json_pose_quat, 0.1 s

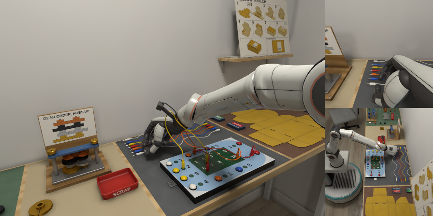R 733 55 16, 14 55 -82, 97 -25 1, 8, tips 25 45 154, 25 88 157, 9 62 105, -14 58 94, -30 56 85. Base. Camera 91 312 419, 84 -45 -31, -48 -88 -3
{"arm": {"position": [0.733, 0.055, 0.016], "rotation": [0.181, -0.753, -0.587, -0.237], "gripper": 0.008, "thumb": [0.025, 0.045, 0.154], "index": [0.025, 0.088, 0.157], "middle": [0.009, 0.062, 0.105], "ring": [-0.014, 0.058, 0.094], "little": [-0.030, 0.056, 0.085]}, "base": [0.000, 0.000, 0.000]}

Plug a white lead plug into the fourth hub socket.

{"arm": {"position": [0.733, 0.060, 0.015], "rotation": [0.170, -0.751, -0.590, -0.243], "middle": [0.009, 0.062, 0.104], "ring": [-0.014, 0.058, 0.093], "little": [-0.029, 0.055, 0.085]}}
